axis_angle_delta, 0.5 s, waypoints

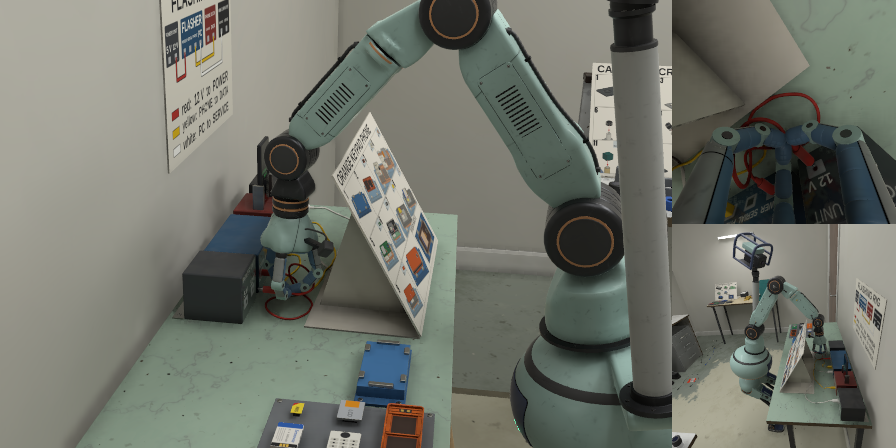R 428 -62 825, 3 0 -100, 94 35 2, 0, tips 0 -6 133, 10 5 133, -6 3 133. Base. Camera 179 1260 1472, 12 -93 -36, -99 -14 2

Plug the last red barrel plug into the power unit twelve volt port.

position: 1.0 -0.3 -0.3; thumb: 0.0 0.9 -0.7; index: -1.1 -0.5 -0.8; middle: 1.2 -0.6 -0.9
base: 0.0 0.0 0.0
